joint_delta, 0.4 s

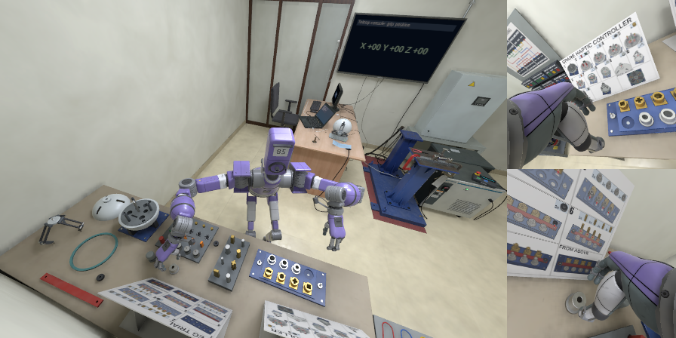R joints 120 81 -73 95 56 -86 65, 530 -528 88, 0 0 -100, 60 -80 0, 54, tips 15 12 124, 24 81 126, 6 81 126, -10 41 66. L joints 143 53 -69 110 80 -98 54, 531 199 243, 0 0 -100, -100 0 0, 53, tips 15 -13 124, 24 -81 125, 7 -81 125, -10 -41 66. Torso joints 259. Base. Camera 944 -212 1000, -77 9 -63, 7 100 6

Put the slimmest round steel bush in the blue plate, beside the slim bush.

R463508487511489540529491t500503500i499499500m500499500r500499500 L500500500500500500500501t500499500i500500500m500500500r500500500 B500500500
